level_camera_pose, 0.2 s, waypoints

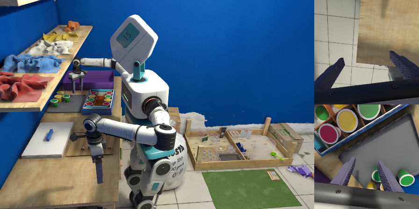R -615 848 1773, -12 99 7, -56 -1 -83, 62. L -237 794 822, 0 100 0, -37 0 93, 128. Base. Camera 956, 2 47 88, 100 -5 0
R346712693488599507444499417062 L441698455500600500463500593128 B500500500

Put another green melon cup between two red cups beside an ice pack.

R332712693485598509445500416062
